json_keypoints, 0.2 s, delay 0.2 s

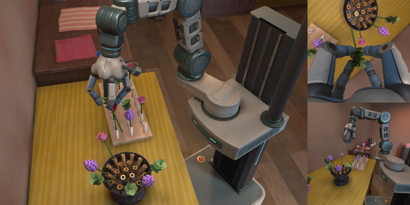R 499 -95 1140, 24 15 -96, 92 -34 17, 33, tips 0 -26 157, 25 0 157, 0 27 157, -24 0 158. Base. Camera 771 571 1847, -39 -58 -71, -83 56 0
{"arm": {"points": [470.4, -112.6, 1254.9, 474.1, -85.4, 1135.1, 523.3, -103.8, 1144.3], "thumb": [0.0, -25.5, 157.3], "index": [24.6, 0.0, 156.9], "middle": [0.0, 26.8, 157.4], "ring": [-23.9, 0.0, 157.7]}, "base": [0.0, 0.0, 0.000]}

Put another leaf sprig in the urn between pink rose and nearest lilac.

{"arm": {"points": [571.9, -98.6, 1208.8, 566.6, -67.9, 1091.3, 604.5, -75.0, 1094.1], "thumb": [0.0, -15.8, 153.0], "index": [10.6, 0.0, 150.9], "middle": [0.0, 11.1, 151.2], "ring": [-7.1, 0.0, 149.8]}}
